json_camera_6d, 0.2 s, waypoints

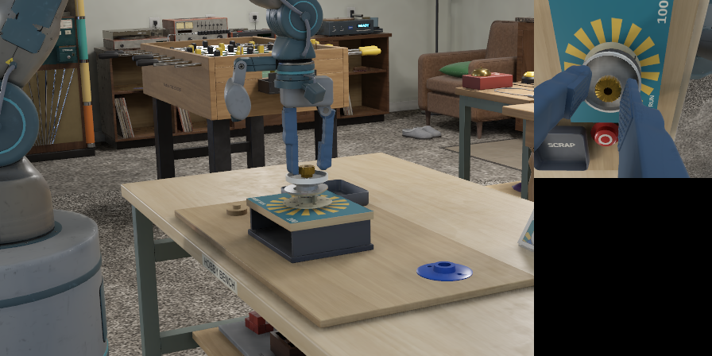R 51 -21 1497, 3 98 22, -99 5 -11, 35. Camera 460, -4 -97 -22
{"arm": {"position": [0.051, -0.021, 1.497], "rotation": [0.124, 0.212, -0.969, -0.992, 0.055, -0.115], "gripper": 0.035}}

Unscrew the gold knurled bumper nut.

{"arm": {"position": [0.053, -0.022, 1.505], "rotation": [-0.404, 0.211, -0.890, -0.914, -0.065, 0.399], "gripper": 0.035}}
